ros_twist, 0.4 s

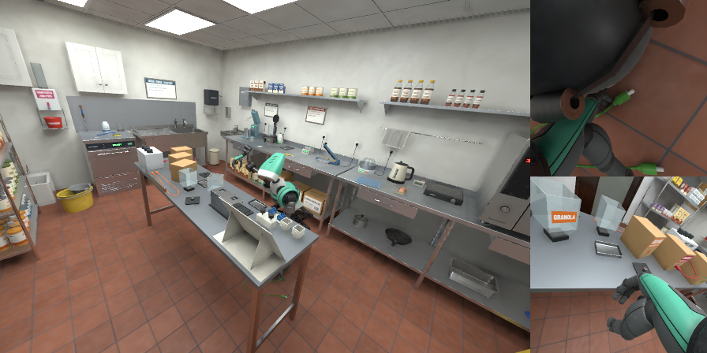R 467 -302 995, 3 14 -99, 98 -18 0, 31, tips 15 24 124, 24 70 125, 6 70 125, -10 40 66, -21 39 60. L 187 355 57, 8 71 -70, -1 70 71, 96, tips 15 36 106, 21 -125 108, 4 -127 109, -12 -131 104, -31 -125 83. Base. Camera 985 1456 1679, -40 -83 -38, -91 39 9

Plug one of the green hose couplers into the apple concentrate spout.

right_twist: {linear: {x: 0.000, y: 0.000, z: 0.000}, angular: {x: 0.00, y: 0.00, z: 0.00}}
right_gripper: {position: 0.031}
right_thumb: {thumb_x: 0.000, thumb_y: 0.000, thumb_z: 0.000}
right_index: {index_x: 0.000, index_y: 0.000, index_z: 0.000}
right_middle: {middle_x: 0.000, middle_y: 0.000, middle_z: 0.000}
right_ring: {ring_x: 0.000, ring_y: 0.000, ring_z: 0.000}
right_little: {little_x: 0.000, little_y: 0.000, little_z: 0.000}
left_twist: {linear: {x: 0.000, y: 0.000, z: 0.005}, angular: {x: 0.00, y: 0.00, z: 0.00}}
left_gripper: {position: 0.096}
left_thumb: {thumb_x: 0.000, thumb_y: 0.000, thumb_z: 0.000}
left_index: {index_x: 0.000, index_y: -0.006, index_z: -0.001}
left_middle: {middle_x: -0.002, middle_y: -0.003, middle_z: 0.001}
left_ring: {ring_x: 0.000, ring_y: 0.000, ring_z: 0.000}
left_little: {little_x: 0.000, little_y: 0.000, little_z: 0.000}
cmd_vel: {linear: {x: 0.000, y: 0.000}, angular: {z: 0.000}}
